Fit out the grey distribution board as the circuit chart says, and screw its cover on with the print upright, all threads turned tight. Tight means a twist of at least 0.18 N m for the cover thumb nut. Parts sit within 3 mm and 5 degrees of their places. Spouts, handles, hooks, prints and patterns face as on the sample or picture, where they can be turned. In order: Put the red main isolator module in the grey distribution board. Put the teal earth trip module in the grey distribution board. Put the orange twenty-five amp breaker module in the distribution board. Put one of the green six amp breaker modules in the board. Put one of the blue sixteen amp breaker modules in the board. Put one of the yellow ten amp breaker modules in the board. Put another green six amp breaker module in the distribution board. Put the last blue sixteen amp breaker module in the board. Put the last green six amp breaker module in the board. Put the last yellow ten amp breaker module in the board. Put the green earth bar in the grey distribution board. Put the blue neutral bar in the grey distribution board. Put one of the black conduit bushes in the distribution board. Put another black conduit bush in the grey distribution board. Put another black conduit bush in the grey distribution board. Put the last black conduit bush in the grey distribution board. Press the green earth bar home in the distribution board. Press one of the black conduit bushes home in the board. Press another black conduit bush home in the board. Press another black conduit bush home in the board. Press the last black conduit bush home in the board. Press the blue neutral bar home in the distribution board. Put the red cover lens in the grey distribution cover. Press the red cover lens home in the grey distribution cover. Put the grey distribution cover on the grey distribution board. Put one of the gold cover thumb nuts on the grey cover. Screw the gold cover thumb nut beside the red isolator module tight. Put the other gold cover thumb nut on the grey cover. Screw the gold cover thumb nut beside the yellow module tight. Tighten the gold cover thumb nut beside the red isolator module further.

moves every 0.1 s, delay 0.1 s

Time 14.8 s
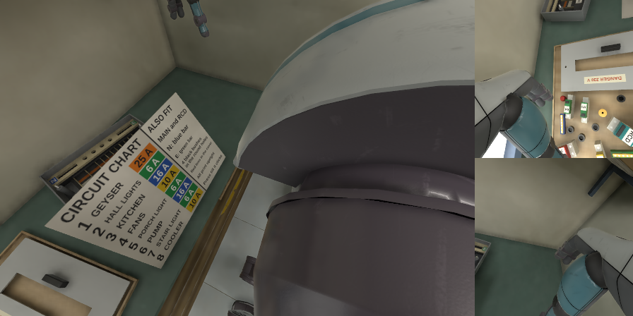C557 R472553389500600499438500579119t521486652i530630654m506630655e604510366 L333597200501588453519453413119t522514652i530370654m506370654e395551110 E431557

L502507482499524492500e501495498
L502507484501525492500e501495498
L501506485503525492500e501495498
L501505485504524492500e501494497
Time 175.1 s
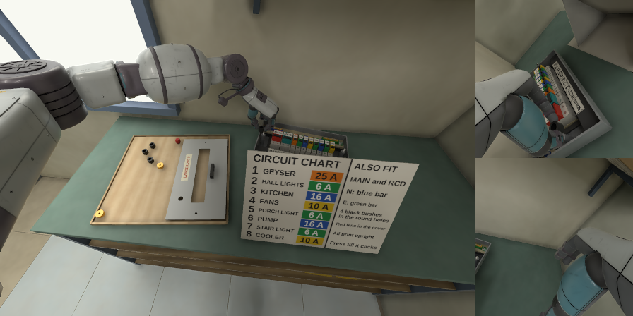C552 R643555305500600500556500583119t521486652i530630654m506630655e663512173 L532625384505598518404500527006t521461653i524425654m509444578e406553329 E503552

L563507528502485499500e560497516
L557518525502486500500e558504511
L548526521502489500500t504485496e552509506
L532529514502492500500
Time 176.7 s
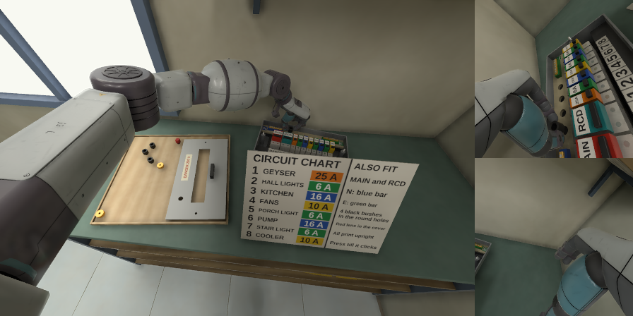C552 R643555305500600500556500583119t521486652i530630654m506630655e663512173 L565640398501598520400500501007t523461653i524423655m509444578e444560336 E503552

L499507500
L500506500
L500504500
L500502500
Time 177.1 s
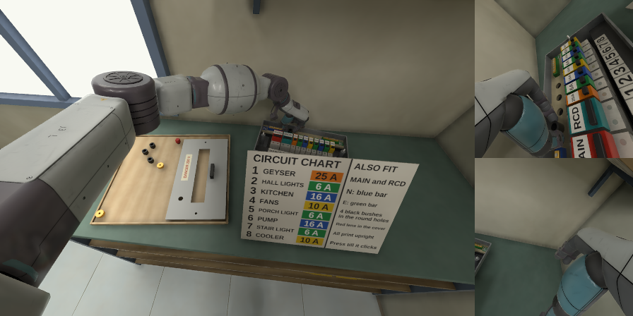C552 R643555305500600500556500583119t521486652i530630654m506630655e663512172 L565643398502598519400502500007t523461653i524423655m509444578e444562335 E503552

hold
hold
hold
Lt500497499i500503499
Lt500501500i500501500
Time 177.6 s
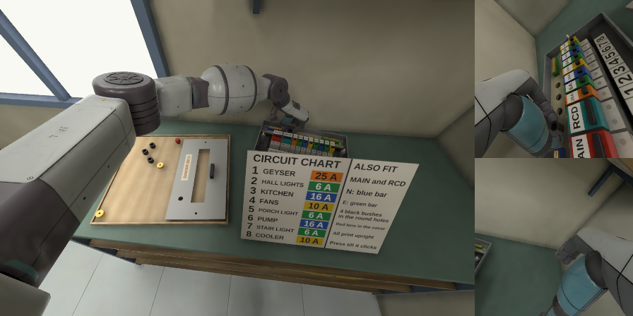C552 R643555305500600500556500583119t521486652i530630654m506630655e663512172 L564643398502598519400502500007t523461653i524423655m509444578e444563335 E503552

Li500499500
hold
Lt500501500i500499500
Li500499500
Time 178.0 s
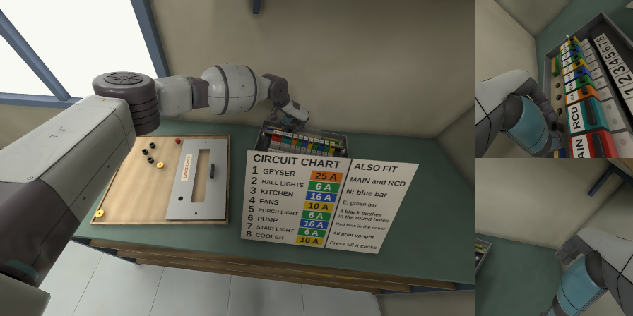C552 R643555305499600500556500583119t521486652i530630654m506630655e663512173 L564643398502598519400502500009t522463653i524422655m509444578e444562335 E503552

Lt500504500i499496500
hold
Lt500502500m500501505
Lm500500507
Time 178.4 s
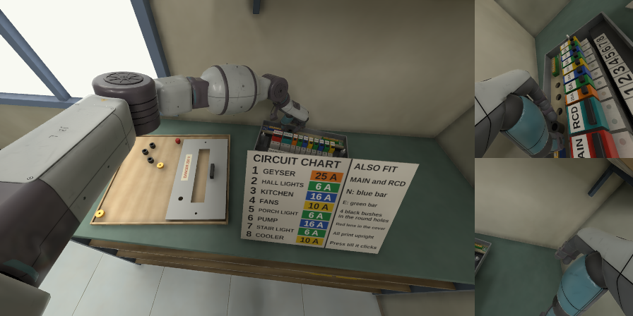C552 R643555305499600500556500583119t521486652i530630654m506630655e663512173 L564643398502598519400502500014t522466653i523418655m509444578e444562335 E503552

Lm500501504
Lt499500500m500502505
L500498500m500502505
L500493500
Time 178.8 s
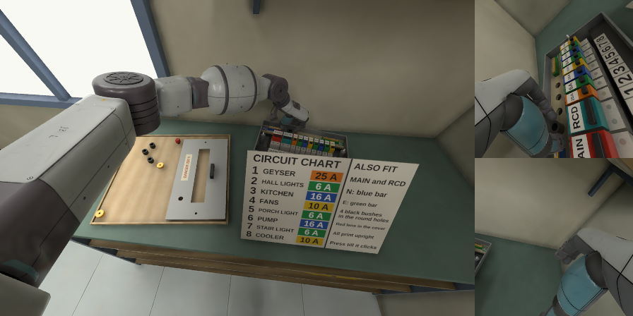C552 R643555305499600500556500583119t521486652i530630654m506630655e663512173 L564643398502598519400502500014t522466653i523417655m509446585e444562335 E503552

L500488500m500500503e497490502
L500484500m500500503e497488502
L499483500e496489501
L497484499m500499502e494491501
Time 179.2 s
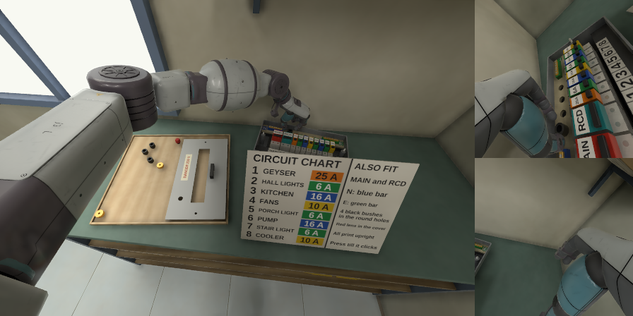C552 R643555305499600500556500583119t521486652i530630654m506630655e663512172 L564638398502598520400502500013t521466653i523417655m509447590e443559336 E503552

L488485496m500499502e485491500
L475482494e471487499
L458482491e455486496
L444492486e443491491
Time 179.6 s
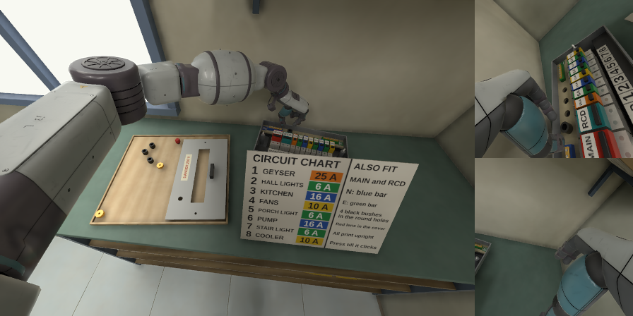C552 R643555305499600500556500583119t521486652i530630654m506630655e663512172 L559631397502598520400502500014t521466653i523417655m509446593e435554336 E503552

L435496485e437494486
L432500484e436496481
L431501484e438497477
L431501484e439498473
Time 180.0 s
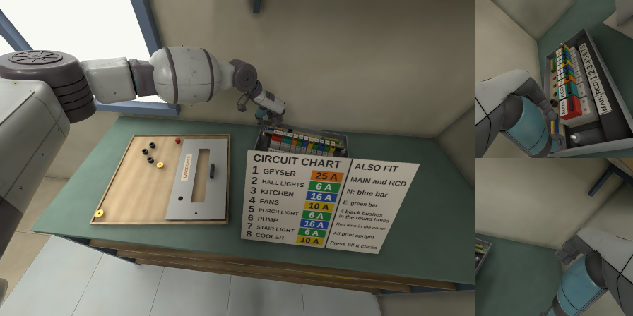C552 R643555305499600500556500583119t521486652i530630654m506630655e663512172 L533628391502598520400502500014t521466653i523417655m509446593e409550331 E503552

L431501483499500501500e442499470
L431502483e444499467
L431500483e447498464
L430502483499500501500e450500462
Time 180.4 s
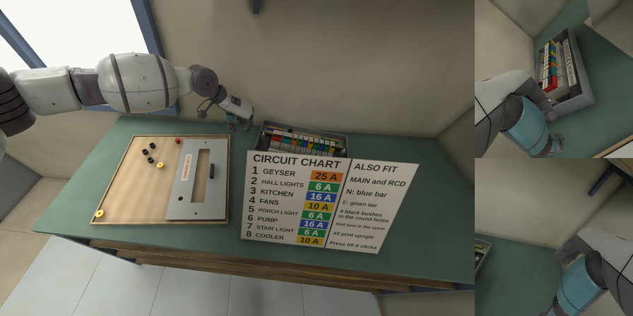C552 R643555305499600500556500583119t521486652i530630654m506630655e663512172 L503628384502598521400502500014t521466653i523417655m509446593e383550318 E503552

L430501484e452498459
L431502483e455499457
L431500483e459498456
L431501483e463499455
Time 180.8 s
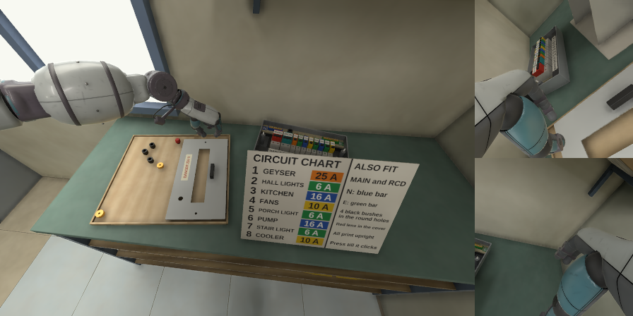C552 R643555305499600500556500583119t521486652i530630654m506630655e663512172 L473628377501598521400501500014t521466653i523417655m509446593e362549301 E503552

L431501484e466499454
L430502484500500501500e469498453
L431509483e474499456
L434516485e479501460
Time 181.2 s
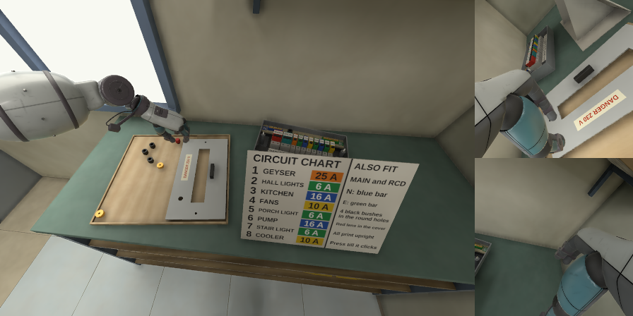C552 R643555305499600500556500583119t521486652i530630654m506630655e663512172 L443629371501598521400501500014t521466653i523417655m509446593e346548281 E503552

L441524486499500501500e485502469
L452525489
L468520493
L484513497
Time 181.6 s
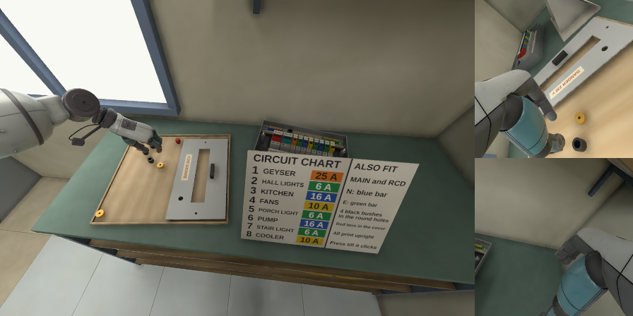C552 R643555305499600500556500583119t521486652i530630654m506630655e664512172 L418638365501598521400501500014t521466653i523417655m509446593e338549266 E503552

L495506499
hold
hold
hold
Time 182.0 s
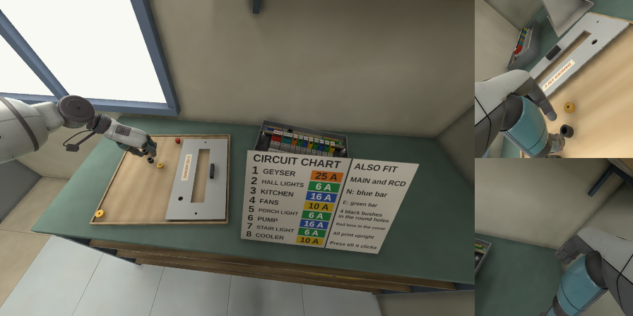C552 R643555305499600500556500583119t521486652i530630654m506630655e663512172 L413641364500598521400500500014t521466653i523417655m509446593e337550265 E503552

L500506499t500501500i500499500
L500511499t500503500i500498499
L500515500
L500515501
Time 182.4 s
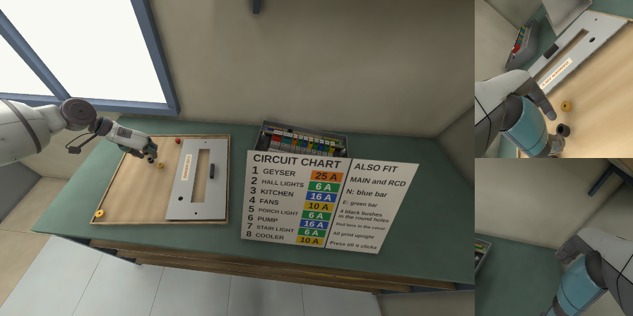C552 R643555305500600500556500583119t521486652i530630654m506630655e663512173 L413644364500598521400500500016t521468653i523416654m509446593e338551265 E503552

L500512500
L500507499
hold
hold
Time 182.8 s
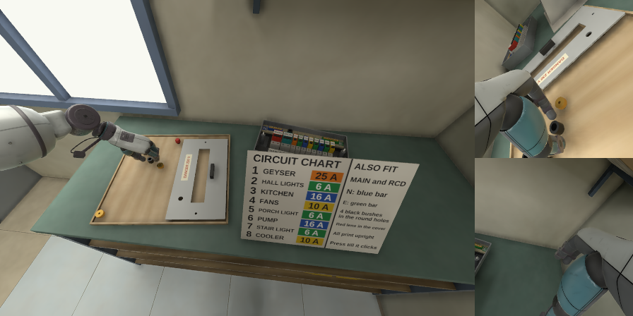C552 R643555305500600500556500583119t521486652i530630654m506630655e663512172 L413649364500598521400500500018t521469653i523416654m509446593e338552266 E503552

hold
hold
L501501501t500498500
Lt500495500i500503501
L500501501t500495500i500506501
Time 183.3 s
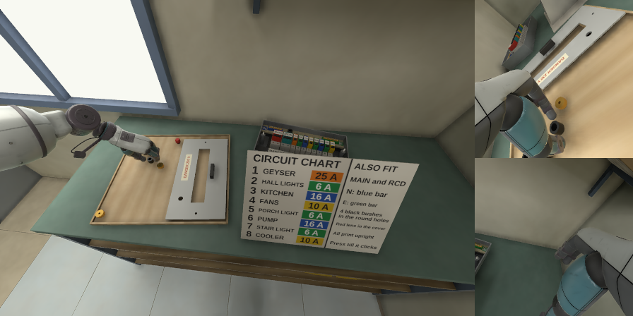C552 R643555305500600500556500583119t521486652i530630654m506630655e663512172 L413649364500598521400500500017t521468653i523416654m509446593e338552266 E503552

Lt500495500i501509500
L500500500t500496500i501505500
Lt500496500i500504500
Lt500498499i500504499
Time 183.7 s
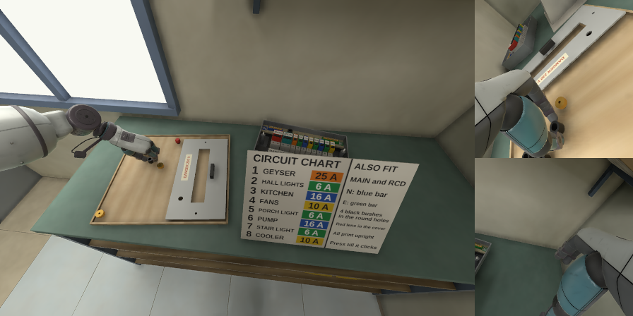C552 R643555305500600500556500583119t521486652i530630654m506630655e663512172 L413649364500598521400500500008t521463653i524422655m509446593e338553266 E503552

Lt501492498i501510497m500500497
Lt502486496i503515495m500501496
Lt502485495i502514495m500501496
L500499500t502484495i502515495m500500496
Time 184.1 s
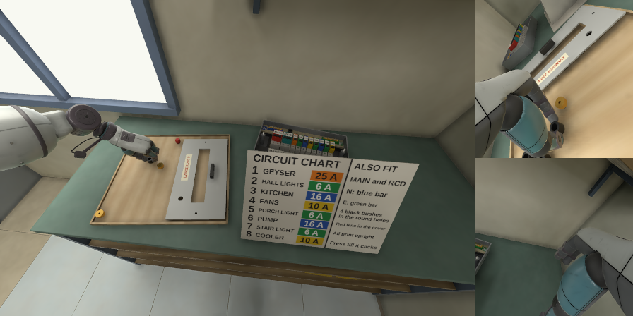C552 R643555305499600500556500583119t521486652i530630654m506630655e663512172 L413649364500598521400500500005t521462653i524425654m509446590e338553266 E503552

L501494500t503484496m500500496
L503486500m500500496
L512473502m500500496e500490502
L524462504
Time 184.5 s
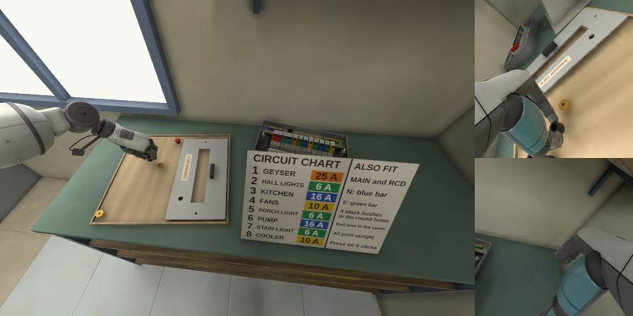C552 R643555305500600500556500583119t521486652i530630654m506630655e663512172 L414645364500598521400500500005t520462653i524425654m509446585e338552266 E503552

L541457508m500500496
L555461510
L564472513e518494537
L567485514m500498498e523496543
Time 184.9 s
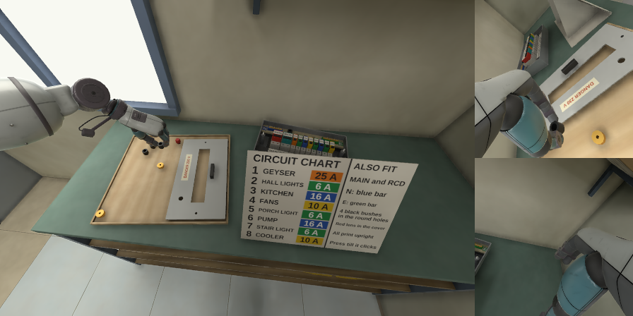C552 R643556305500600500556500583119t521486652i530630654m506630655e663512173 L434628368500598521400500500005t520461653i524425654m509446580e341548272 E503552

L569494513e528500546
L569498513e532502546
L569499513e536502546
L570500512e539502545
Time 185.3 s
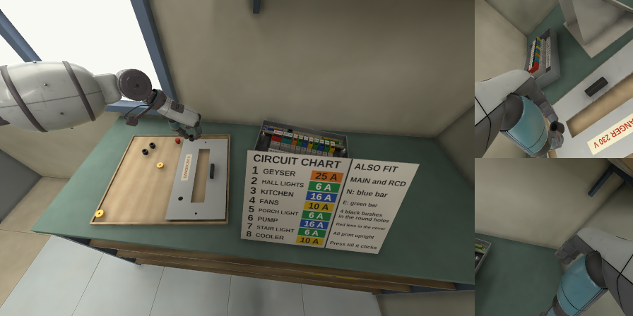C552 R643555305500600500556500583119t521486652i530630654m506630655e663512173 L464625373500598520400500500006t520461653i524425654m509444579e353547292 E503552

L570501512e542501544
L569500513e546500543
L569500513e548500540
L569500513e552502538
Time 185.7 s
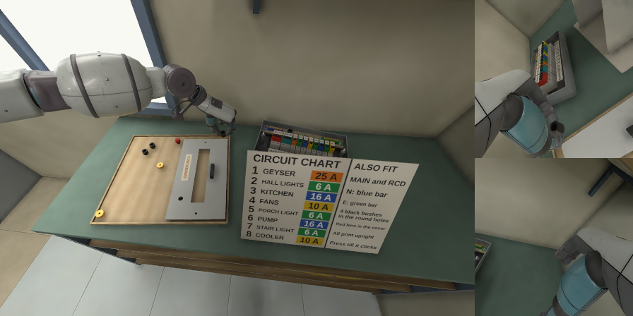C552 R643555305500600500556500583119t521486652i530630654m506630655e663512173 L494625378500598520400500500006t520461653i524425654m509444579e372547311 E503552

L569500513t504484496e554501535
L569501513e557501532
L569500513e559502529
L569501513e561503525
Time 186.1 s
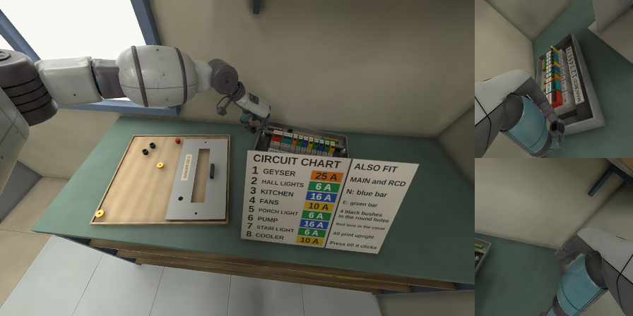C552 R643555305500600500556500583119t521486652i530630654m506630655e663512173 L524625383500598520400500500006t521461653i524425654m509444579e396547326 E503552

L569501513e562504521
L570500514e566504518
L569505513e567507514
L567508513e567510509
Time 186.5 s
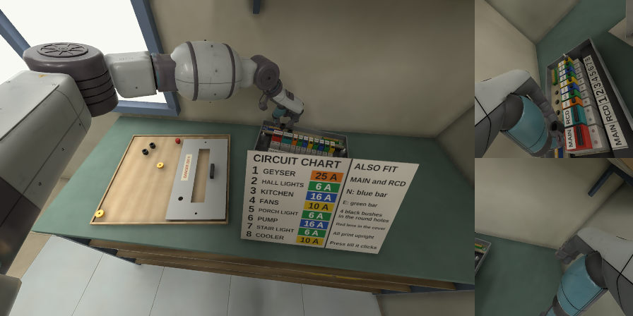C552 R643555305500600500556500583119t521486652i530630654m506630655e664512173 L555625388500598519400500500006t521461653i524425654m509444579e424549335 E503552

L559517512e562515504
L549524510e554519499
L532529507e538521497
L517525505e522517497
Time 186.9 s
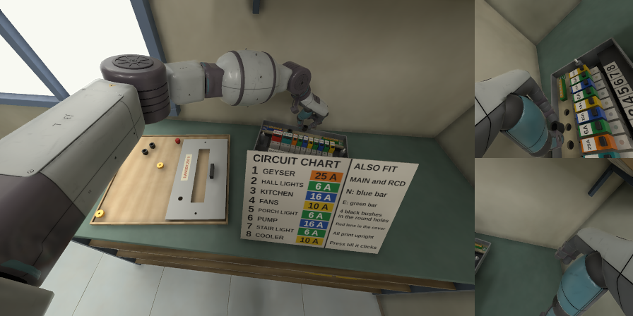C552 R643555305500600500556500583119t521486652i530630654m506630655e663512173 L579633391500598519400499501006t521461653i524425654m509444579e452555336 E503552

L505520502
L500510501t504484495i502514496
L498505501
hold
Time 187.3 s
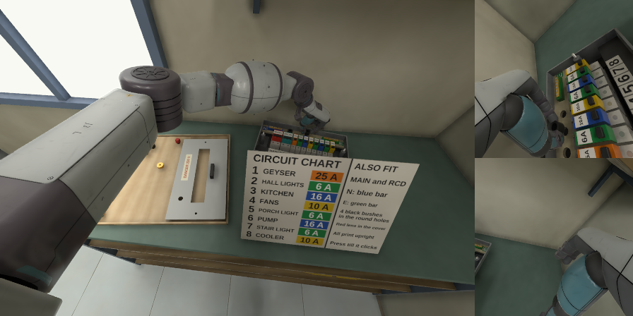C552 R643555305500600500556500583119t521486652i530630654m506630655e663512172 L582640392500598520400500500006t521461653i524425655m509444579e458560335 E503552

hold
hold
L499502501499500499500
L499505501499500498500
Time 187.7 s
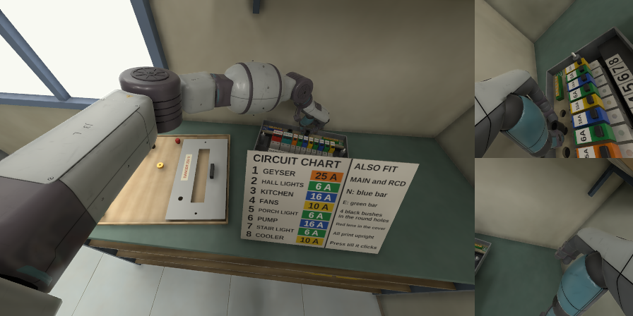C552 R643555305499600500556500583119t521486652i530630654m506630655e663512172 L582640392500598520400500500005t522460653i524424655m509444579e458560335 E503552

L499507501
L500506501
L501505500
L501504499
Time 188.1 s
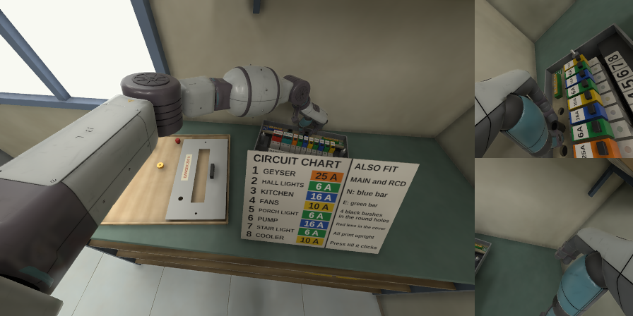C552 R643555305500600500556500583119t521486652i530630654m506630655e663512172 L582642393502598520400502500005t522460653i524424655m509444579e458563335 E503552

hold
hold
hold
Lt501493498i501508498
Lt499500500i500501500
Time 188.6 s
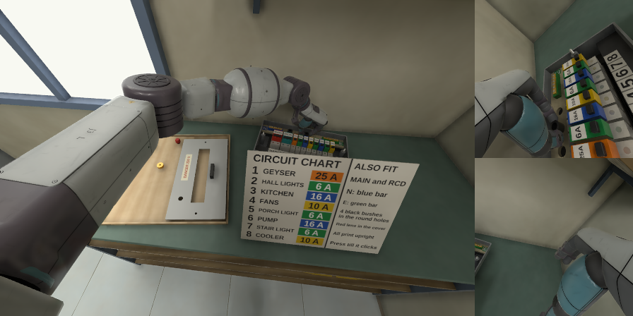C552 R643555305500600500556500583119t521486652i530630654m506630655e663512172 L582643393502598520400502500006t522460653i524424655m509444579e458564334 E503552

Lt500501500i500499500
hold
Lt501500500i500499500
Lt501501500
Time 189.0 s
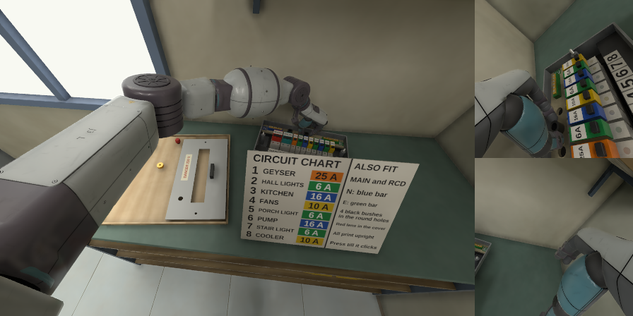C552 R643555305499600500556500583119t521486652i530630654m506630655e663512172 L582643393502598520400502500009t522463653i523422655m509444579e458563334 E503552

Lt500504500i499496500
Lt500505499i499495499
Lt500503500m500500502
Lt500500501m500501507
